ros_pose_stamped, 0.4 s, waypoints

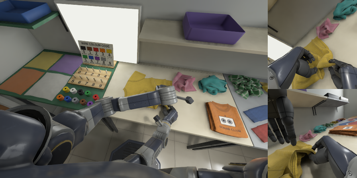R 427 -149 793, 83 20 -53, 42 -85 33, 0, tips 16 40 123, 17 55 124, 6 45 63, -10 43 56, -22 42 51. L 438 -101 874, 0 0 -100, -100 9 0, 23, tips 15 -28 125, 21 -66 125, 4 -66 125, -12 -66 122, -27 -68 109. Base. Head 11 55. Camera 103 14 1411, 56 11 -82, 20 -98 0
right_pose: {position: {x: 0.4270, y: -0.1491, z: 0.7931}, orientation: {x: 0.830, y: 0.274, z: 0.485, w: 0.041}}
right_gripper: {position: 0.0000}
right_thumb: {thumb_x: 0.0159, thumb_y: 0.0397, thumb_z: 0.1230}
right_index: {index_x: 0.0167, index_y: 0.0546, index_z: 0.1240}
right_middle: {middle_x: 0.0063, middle_y: 0.0447, middle_z: 0.0626}
right_ring: {ring_x: -0.0101, ring_y: 0.0433, ring_z: 0.0557}
right_little: {little_x: -0.0219, little_y: 0.0421, little_z: 0.0509}
left_pose: {position: {x: 0.4381, y: -0.1014, z: 0.8742}, orientation: {x: -0.674, y: 0.739, z: -0.001, w: 0.000}}
left_gripper: {position: 0.0228}
left_thumb: {thumb_x: 0.0146, thumb_y: -0.0278, thumb_z: 0.1245}
left_index: {index_x: 0.0208, index_y: -0.0657, index_z: 0.1253}
left_middle: {middle_x: 0.0041, middle_y: -0.0656, middle_z: 0.1252}
left_ring: {ring_x: -0.0123, ring_y: -0.0663, ring_z: 0.1216}
left_little: {little_x: -0.0273, little_y: -0.0682, little_z: 0.1091}
base: {forward: 0.0000, left: 0.0000, turn_left: 0.000}
head: {pan: 0.197, tilt: 0.958}

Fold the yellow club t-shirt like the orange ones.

right_thumb: {thumb_x: 0.0167, thumb_y: 0.0485, thumb_z: 0.1195}
right_index: {index_x: 0.0183, index_y: 0.0445, index_z: 0.1201}
right_middle: {middle_x: 0.0062, middle_y: 0.0446, middle_z: 0.0630}
right_ring: {ring_x: -0.0102, ring_y: 0.0436, ring_z: 0.0555}
right_little: {little_x: -0.0212, little_y: 0.0413, little_z: 0.0515}
left_pose: {position: {x: 0.4383, y: -0.0989, z: 0.8784}, orientation: {x: -0.674, y: 0.739, z: -0.001, w: 0.000}}
left_gripper: {position: 0.0359}
left_thumb: {thumb_x: 0.0155, thumb_y: -0.0204, thumb_z: 0.1245}
left_index: {index_x: 0.0209, index_y: -0.0733, index_z: 0.1253}
left_middle: {middle_x: 0.0040, middle_y: -0.0727, middle_z: 0.1252}
left_ring: {ring_x: -0.0124, ring_y: -0.0734, ring_z: 0.1216}
left_little: {little_x: -0.0273, little_y: -0.0753, little_z: 0.1091}
base: {forward: 0.0000, left: 0.0001, turn_left: 0.000}
